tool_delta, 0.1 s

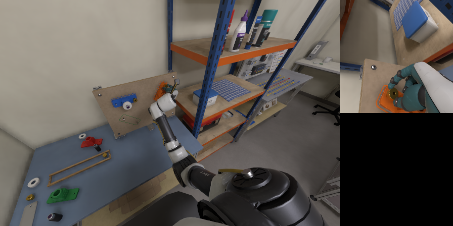R -22 363 648, -49 0 87, 76 50 42, 1, tips 2 36 125, 28 59 125, 7 44 73, -9 40 66, -21 40 60. Base. Head -30 42. Camera 1544, 0 67 74, 100 0 0

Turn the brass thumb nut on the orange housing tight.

R500500500500500500499t507502500i495496499m500500500r500500500l500500500 B500500500
